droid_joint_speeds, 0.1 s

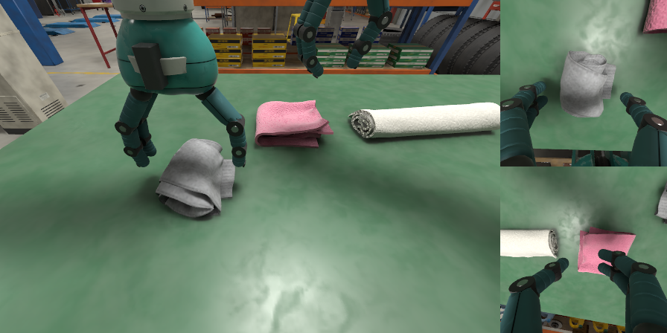R joints 85 42 -62 87 -100 100 142, 511 -127 958, 3 -9 -100, -15 98 -10, 43, tips 0 -31 145, 12 29 147, -12 29 147. L joints 101 45 -99 110 -89 66 -9, 391 79 875, -1 2 -100, -6 -100 -2, 110, tips 0 64 145, 12 -63 147, -12 -63 146. Torso joints 479. Base. Head 0 43. Camera 191 0 1038, 73 0 -68, 0 -100 0

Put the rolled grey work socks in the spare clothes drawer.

[0.10, -0.33, -0.05, -0.45, -0.04, 0.01, 0.30, 0.66, 0.000, 0.000, 0.000, 0.000, 0.000, 0.000, 0.000, 0.000, 0.000, -0.14, -0.12, -0.07, -0.12, -0.15, -0.09, 0.02, 0.13, 0.000, 0.000, 0.000, 0.000, 0.000, 0.000, 0.000, 0.000, 0.000, 0.000, 0.000, 0.000, 0.00, 0.00, 0.00]
